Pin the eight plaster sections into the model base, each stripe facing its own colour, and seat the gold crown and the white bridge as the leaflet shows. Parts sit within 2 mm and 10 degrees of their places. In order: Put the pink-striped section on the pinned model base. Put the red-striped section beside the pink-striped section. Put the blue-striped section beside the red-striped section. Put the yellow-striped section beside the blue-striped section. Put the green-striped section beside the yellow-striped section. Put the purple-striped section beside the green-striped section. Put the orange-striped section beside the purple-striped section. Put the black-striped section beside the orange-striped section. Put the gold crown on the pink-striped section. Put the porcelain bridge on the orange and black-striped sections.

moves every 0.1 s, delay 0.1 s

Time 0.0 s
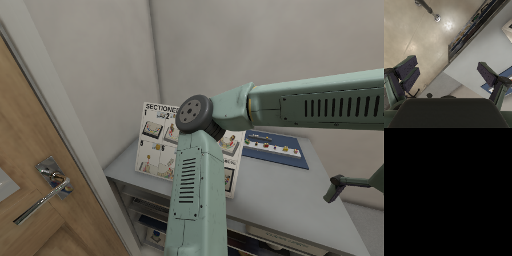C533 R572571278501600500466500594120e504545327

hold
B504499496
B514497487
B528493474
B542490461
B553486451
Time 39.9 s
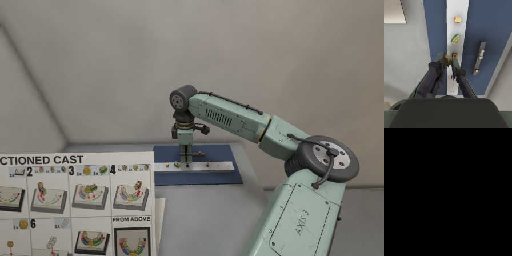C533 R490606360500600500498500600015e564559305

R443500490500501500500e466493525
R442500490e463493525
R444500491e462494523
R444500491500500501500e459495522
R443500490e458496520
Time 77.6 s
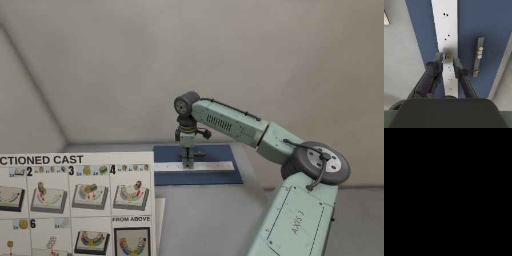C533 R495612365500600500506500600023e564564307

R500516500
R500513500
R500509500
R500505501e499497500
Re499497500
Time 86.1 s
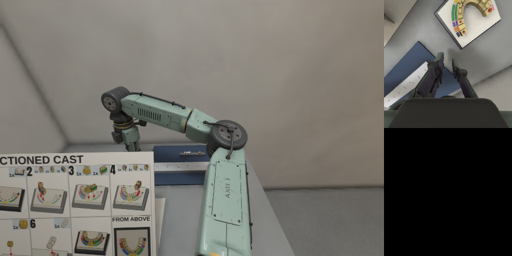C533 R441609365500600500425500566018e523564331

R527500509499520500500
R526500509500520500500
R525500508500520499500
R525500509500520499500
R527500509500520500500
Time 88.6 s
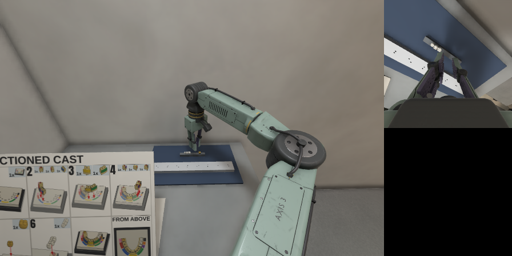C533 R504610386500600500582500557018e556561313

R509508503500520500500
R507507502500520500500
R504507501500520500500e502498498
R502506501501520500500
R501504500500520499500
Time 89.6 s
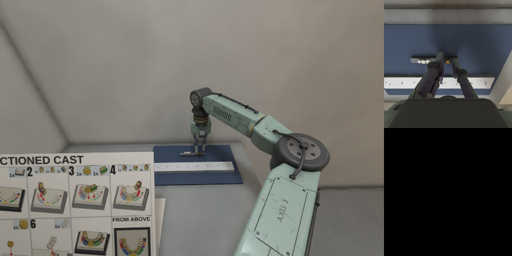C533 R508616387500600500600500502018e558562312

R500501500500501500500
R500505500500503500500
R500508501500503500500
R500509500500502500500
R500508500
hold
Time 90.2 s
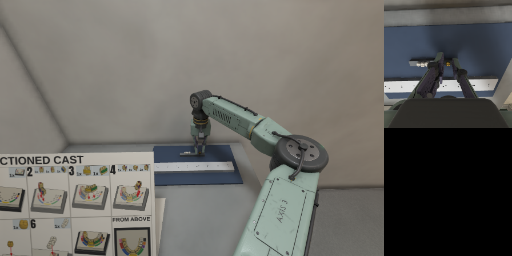C533 R508619387500600500600500498018e558564312

R500502500
R500501500500500500482
hold
hold
hold
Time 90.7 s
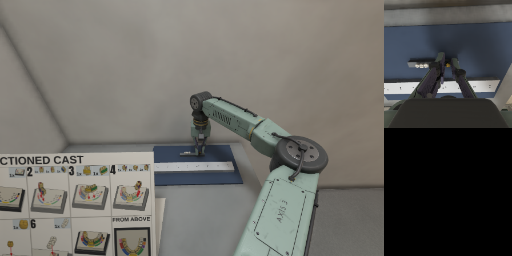C533 R508620387500600500600500498010e558564312

hold
hold
hold
hold
hold
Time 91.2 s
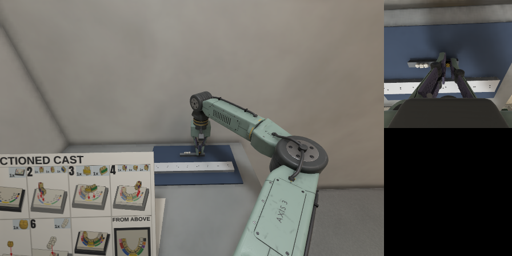C533 R508620387500600500600500498009e558564312

hold
R500492500
R498484499e497489499
R489475497e493484500
R478473494e489486504
R463479490e485489508
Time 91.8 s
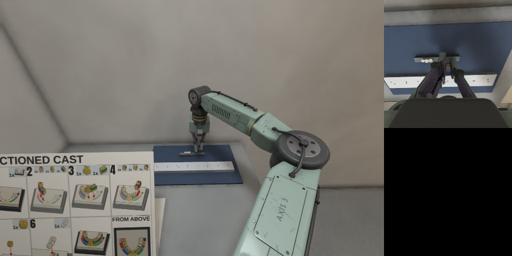C533 R506612387500600500600500498009e557560312

R452489487500499500500e481490511
R445496484e478493513
R444499484e476495514
R444500484e474497515
R445500485e472497515
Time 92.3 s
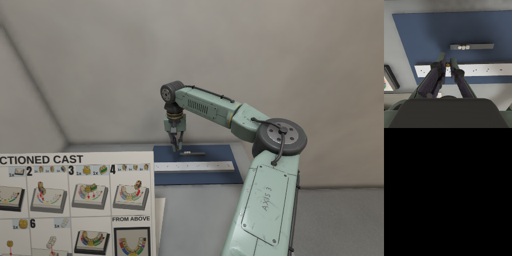C533 R480608380501600500600499499009e547556317

R443500484e469497515
R443500484e466497515
R444500484e464498514
R445500485500499500500e462499513
R445500485e461499511
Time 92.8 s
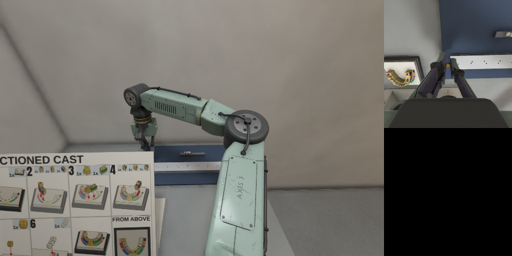C533 R451608372501600500600499499009e531554325

R444500484e459499510
R445500485e458500508
R447500485e458502506
R452501487500499501500e461501503
R459502488
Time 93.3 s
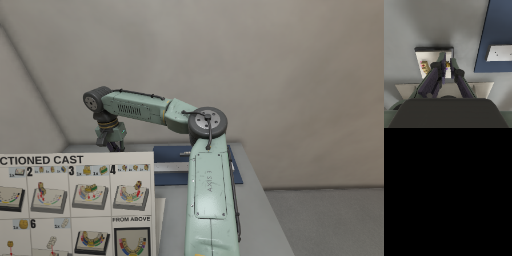C533 R423608364501600500600499500009e509554330

R467503491
R474505493
R483506495
R490507497
hold
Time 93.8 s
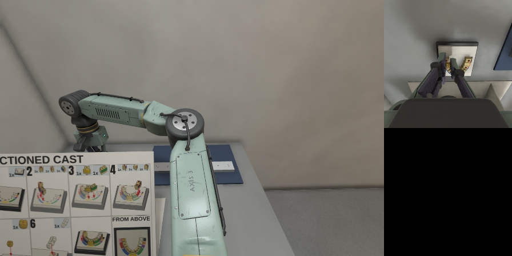C533 R410610360500600500600500500009e495556331

hold
hold
R500500500
R500502500
R500504501
R500505501
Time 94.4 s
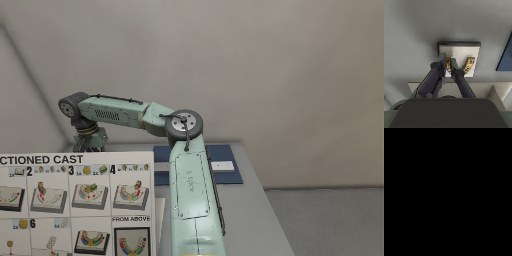C533 R409612360500600500600500500009e494557331

R500504500
R500504500
R500504500
R500504500
R500503500
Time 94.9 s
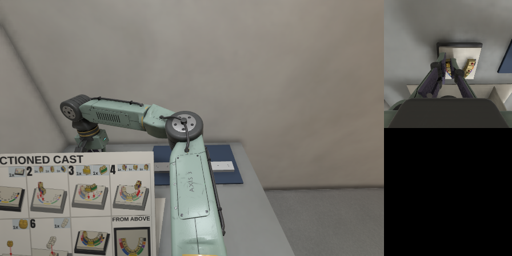C533 R409614360500600500600500501009e494558331

R500502500
hold
hold
R500502500500500500510
R500502500500500500509
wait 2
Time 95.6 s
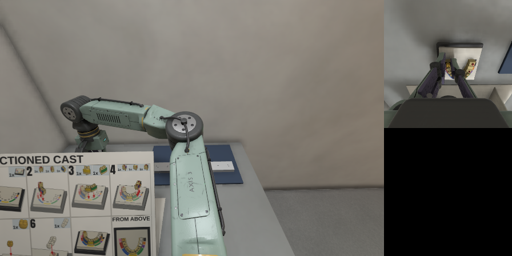C533 R409615360500600500600500501013e495558332

R500497500500499500500e500496499
R501491501500496500500e500493498
R508486503500491500500
R520485506500486500500
R532489510500482500500
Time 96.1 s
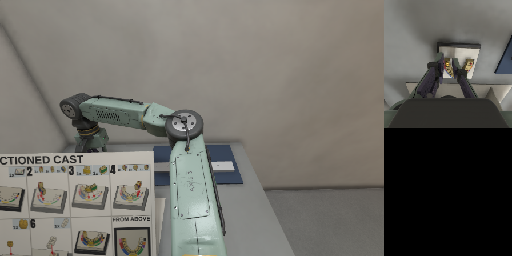C533 R410612361500600500600500507018e495557331

R542494513500480500500e537498499
R546498514500480500500e539500498
R548500515500481500500e540502497
R549500515500481500500e539505496
R548500515500481500500e537503494
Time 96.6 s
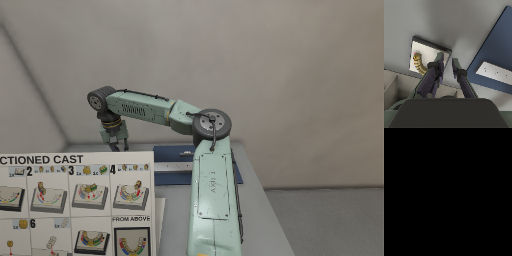C533 R431609367500600500592500539018e513556330

R549500515500480499500
R549500515499480499500
R548500514499480499500
R549501515500481499500e531506490
R550500515500480500500e530502488
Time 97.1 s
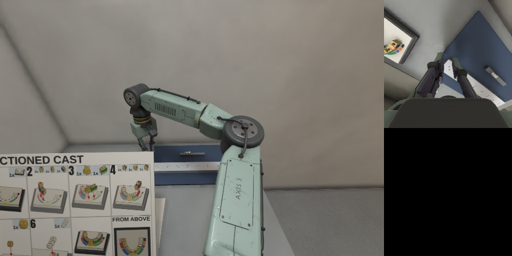C533 R455609374500600500573500568018e531560327

R549500515500480500500
R547501514500481500500
R546503514500481499500
R540504513500481499500
R534507511500480499500e515505492
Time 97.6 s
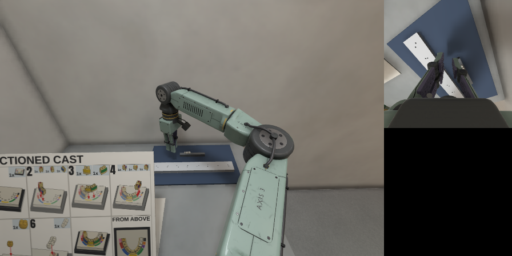C533 R480609382499600500546500589018e546563321

R527510508500480500500
R521512506500480500500
R513512504500480500500
R507510502501480499500
R502507501501485499500
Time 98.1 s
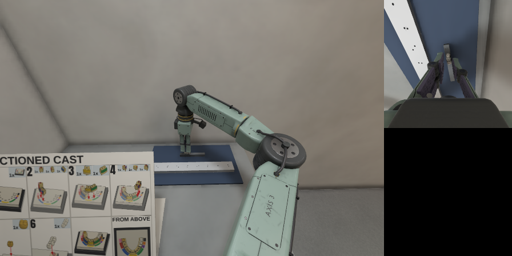C533 R493614386499600499512501599018e551567318

R500503500500492500500
hold
R500500500
hold
R500502500
R499506500e501499499
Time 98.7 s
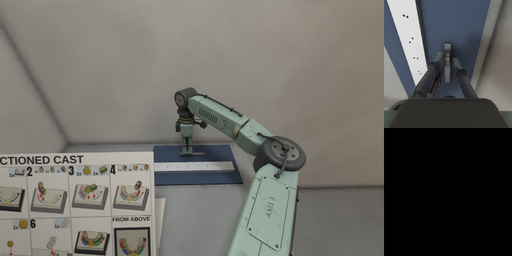C533 R494616386500600500498500600018e552569318

R499509500
R500509500
R500507500
R500504500
hold
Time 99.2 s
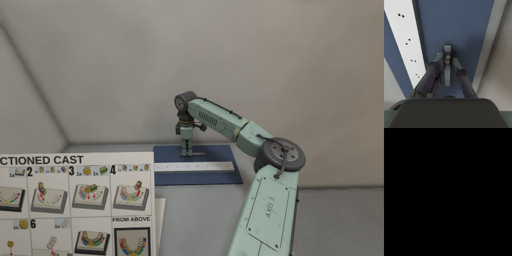C533 R494620386500600500498500600018e552570318

hold
R500500500500499500482
hold
R500500500500500500500
hold
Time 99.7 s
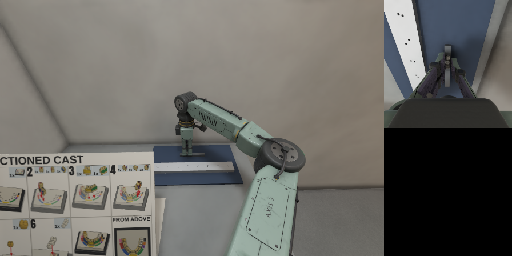C533 R494620386500600500497500600010e552570318

hold
hold
hold
hold
hold
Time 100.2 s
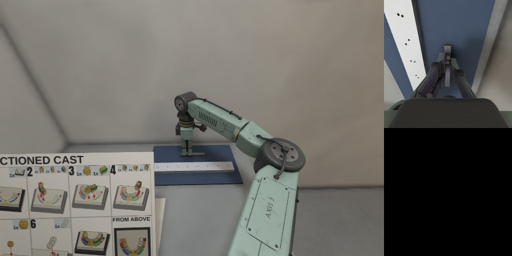C533 R494620386500600500498500600009e552570318

hold
R500493500500497500500
R498484499500494500500
R490476496500488500500
R480474492500483500500
R466480486500480500500e486488506
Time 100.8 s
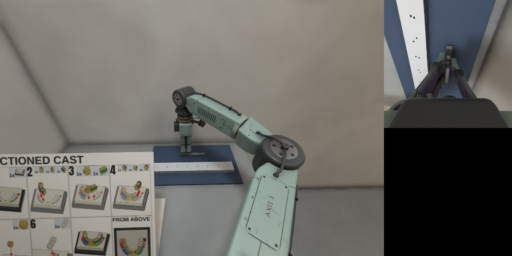C533 R491613385500600500486500599009e551568318

R455488481500480500500e481490509
R448495478500479500500e477495512
R447499478500480500500e476500513
R448500478500480500500e474500513
R448500478500480500500e471500513
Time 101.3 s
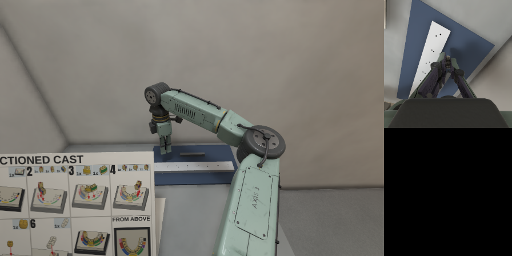C533 R467608375500600500452500588009e541564323

R449500478500480500500e469501513
R448500478500480501500e467500512
R450500479500480501500e466501511
R451501479500480500500e463501510
R456501482500480500500e466501508
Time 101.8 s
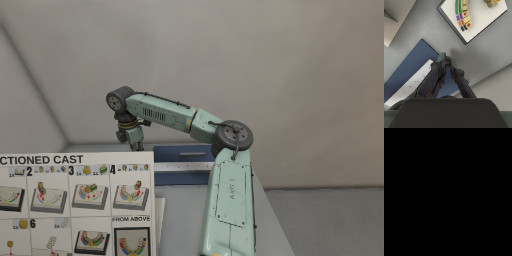C533 R441608364500600500424500565009e525564330

R462502484500480500500e469501506
R470503487500480501500e477502504
R476505490500480501500
R484506494500480501500
R491506497499482500500
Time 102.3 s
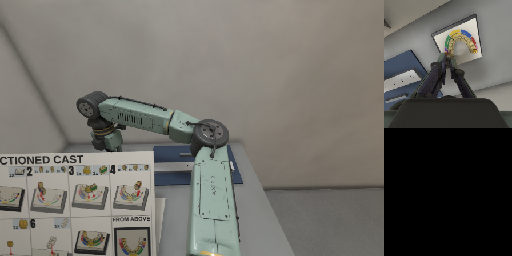C533 R424610357500600500406500534009e510565333

R497504499500488500500
hold
hold
hold
R500501500
R500502499
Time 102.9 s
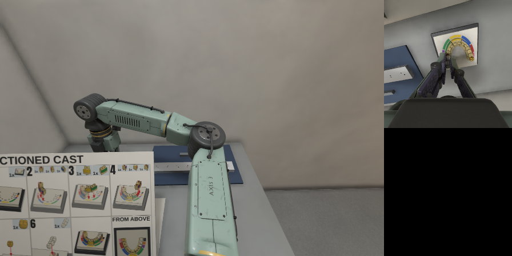C533 R423611357500600500402500520009e509567333

R500504499
R501505500
R501505500
R500505500
R499504500
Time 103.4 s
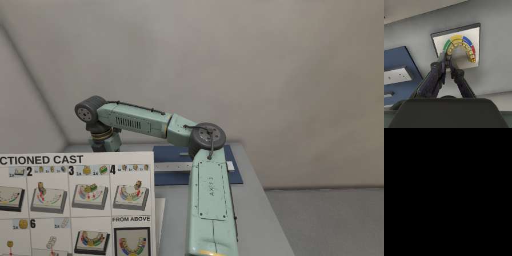C533 R423613356500600500402500520009e509568334

R500503500
R500502500
hold
hold
R500502500500501500510
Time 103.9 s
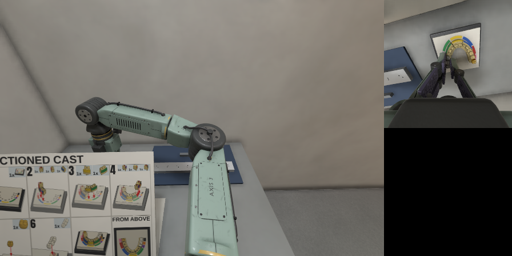C533 R423614356500600500402500520009e509569334

R500502500500501500509
R500501500500500500500
R500500500
R500496500
R500489500e501490498
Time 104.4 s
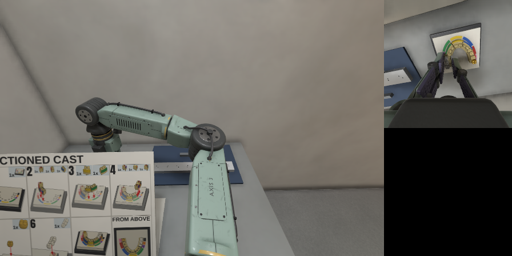C533 R423615356500600500402500520018e509569334

R500478501504500502500
R500466502510500505500
R502456506514500507540
R506451512515500507540e517475491
R511455523515500507540e521478490
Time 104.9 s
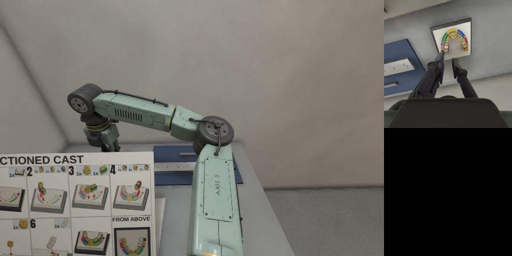C533 R423599358493599515402490520020e513562332

R517467534515500507540e526487491
R521482541515500507539
R520492541516500507500
R517499535516500507500
R514500529516500507500
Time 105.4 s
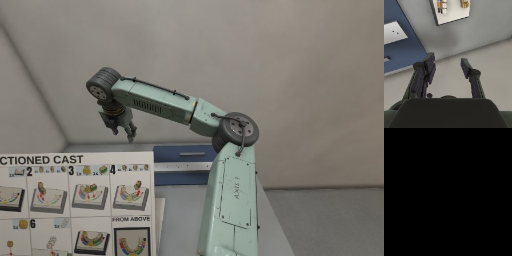C533 R432587376482590540405474515062e525557328

R511500522516500508500
R507499515515500508500e525508492
R504499508512500506500e517505494
hold
hold
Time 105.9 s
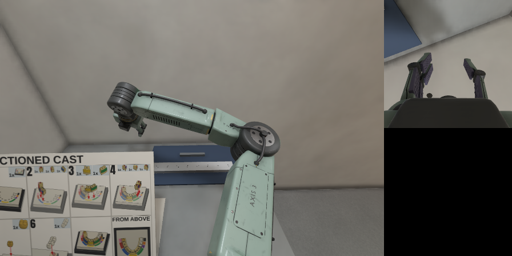C533 R436587384472575560408460507070e538562325

hold
hold
hold
hold
hold
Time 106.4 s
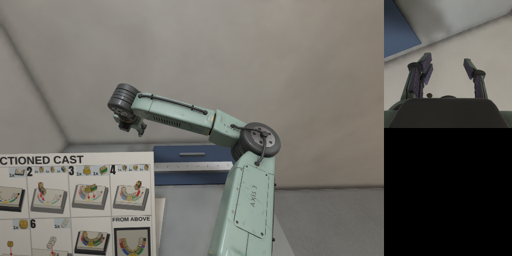C533 R436587384472575560408460507070e538563324

hold
hold
hold
hold
hold
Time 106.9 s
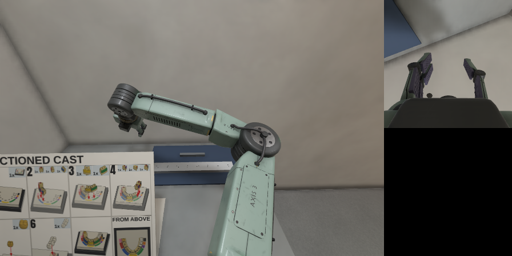C533 R436587384472575560408460507070e538563324

done
